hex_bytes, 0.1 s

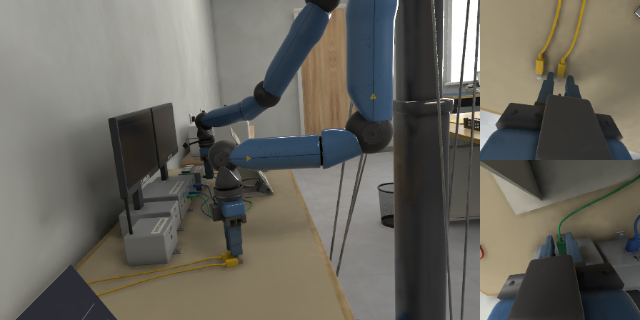R -160 366 1547, -1 100 1, -4 0 -100, 26. L -49 386 860, 1 100 0, -28 0 96, 26. Base. Camera 411, -2 20 98, 100 9 0

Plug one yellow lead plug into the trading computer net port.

800800800800800800AC87FE805824800800800FFF800800800
